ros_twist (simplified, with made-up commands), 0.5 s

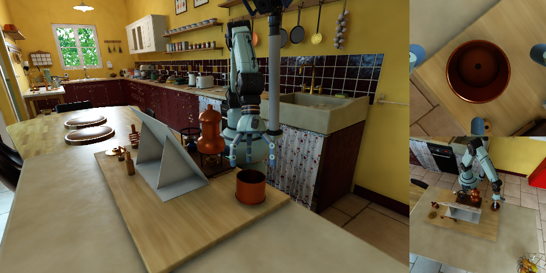R 353 479 156, 22 29 -93, 41 -89 -18, 120, tips 0 -68 147, 59 34 147, -59 34 147. Base. Camera 815 935 477, -50 -79 -34, -84 55 -4

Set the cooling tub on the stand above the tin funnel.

twist: {linear: {x: 0.003, y: 0.002, z: -0.028}, angular: {x: 0.00, y: 0.00, z: 0.00}}
gripper: {position: 0.120}
thumb: {thumb_x: 0.000, thumb_y: 0.000, thumb_z: 0.000}
index: {index_x: 0.000, index_y: 0.000, index_z: 0.000}
middle: {middle_x: 0.000, middle_y: 0.000, middle_z: 0.000}
cmd_vel: {linear: {x: 0.000, y: 0.000}, angular: {z: 0.000}}
